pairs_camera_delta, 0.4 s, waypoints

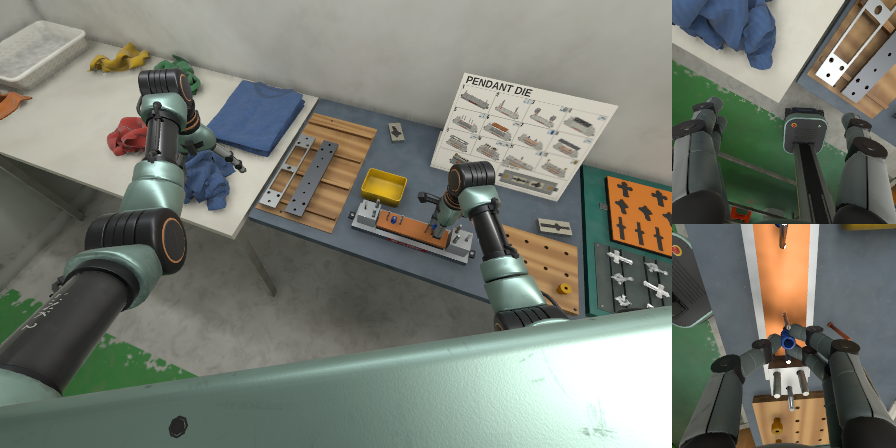R 279 12 826, -1 45 89, 36 -83 43, 4, tips 0 -10 145, 12 13 147, -12 9 146. L -318 -135 759, 0 50 86, 99 -12 7, 126, tips 0 75 145, 12 -74 147, -12 -74 147. Base. Camera 807, 0 -50 -87

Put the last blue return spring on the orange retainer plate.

R: position x=+0 y=+1 z=+2 grip=-4 thumb thumb_x=+0 thumb_y=+7 thumb_z=-3 index index_x=+0 index_y=-7 index_z=-2 middle middle_x=+0 middle_y=-5 middle_z=-2 | L: position x=+0 y=+0 z=+0 | base forward=+0 left=+0 turn_left=+0.0
